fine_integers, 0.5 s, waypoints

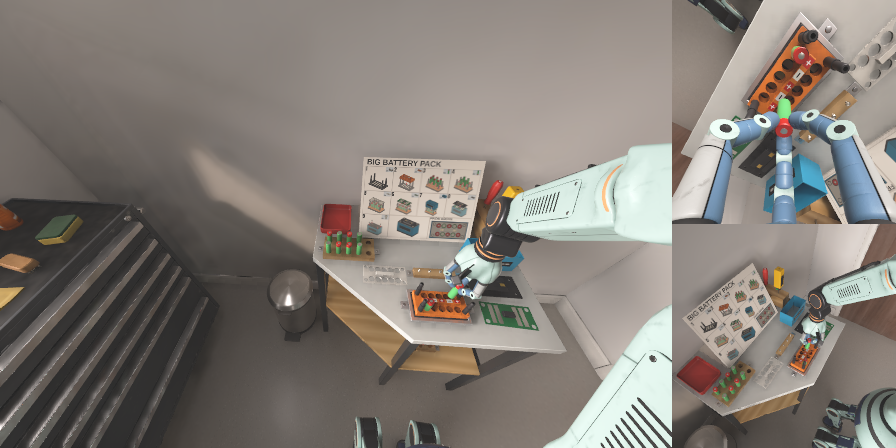R 374 -93 133, 1 1 -100, 99 14 1, 13, tips 0 -14 146, 12 7 146, -13 8 146. Base. Camera 54 215 682, 69 5 -72, 7 -100 0
37440,-9307,13291,-20547,-23736,-231,1318,0,-1409,14627,1218,706,14619,-1347,788,14614,0,0,0

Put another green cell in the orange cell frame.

35059,-11690,10760,-20234,-24002,-36,31,0,-546,14240,154,100,14043,-258,183,14021,41,57,3
